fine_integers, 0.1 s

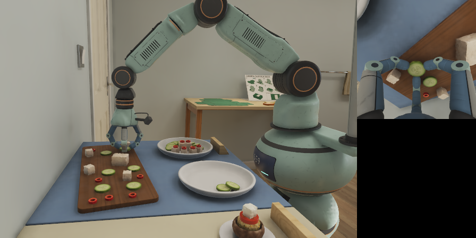R 560 -65 24, 1 0 -100, 87 50 1, 33, tips 0 -25 132, 21 12 132, -21 12 132. Base. Camera 525 780 309, -17 -96 -20, -98 17 3
55978,-6479,2374,15664,27184,63,3304,0,-2462,13222,2111,1232,13165,-2121,1226,13171,0,0,0

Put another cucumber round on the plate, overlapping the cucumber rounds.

54354,-5118,4574,15665,27191,56,1831,0,-2237,13158,1781,1083,13023,-1792,1086,13032,-1,2,0
